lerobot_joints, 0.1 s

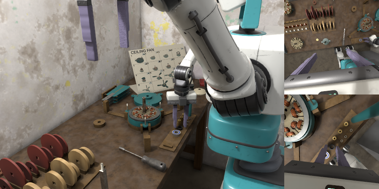R joints 94 48 -123 129 -109 65 -35, 314 -194 33, 0 0 -100, -87 -50 0, 36. L joints -18 140 53 91 -40 106 -139, 362 251 493, 0 0 -100, 0 -100 0, 128. Torso joints 376. Base. Camera 18 726 626, 43 -80 -41, -89 -46 -3
{"right_j1.pos": 93.8, "right_j2.pos": 48.1, "right_j3.pos": -123.4, "right_j4.pos": 129.5, "right_j5.pos": -108.8, "right_j6.pos": 65.1, "right_j7.pos": -34.8, "right_grip.pos": 28, "left_j1.pos": -18.4, "left_j2.pos": 140.2, "left_j3.pos": 53.3, "left_j4.pos": 91.2, "left_j5.pos": -40.0, "left_j6.pos": 106.4, "left_j7.pos": -139.0, "left_grip.pos": 100, "t1.pos": 375.7, "forward.pos": 0.0, "left.pos": 0.0, "turn_left.pos": 0.0}

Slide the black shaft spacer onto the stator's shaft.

{"right_j1.pos": 92.3, "right_j2.pos": 47.6, "right_j3.pos": -123.9, "right_j4.pos": 128.5, "right_j5.pos": -110.5, "right_j6.pos": 64.1, "right_j7.pos": -34.5, "right_grip.pos": 28, "left_j1.pos": -18.4, "left_j2.pos": 140.2, "left_j3.pos": 53.3, "left_j4.pos": 91.3, "left_j5.pos": -40.0, "left_j6.pos": 106.4, "left_j7.pos": -138.9, "left_grip.pos": 100, "t1.pos": 375.7, "forward.pos": -0.2, "left.pos": 0.0, "turn_left.pos": 0.0}
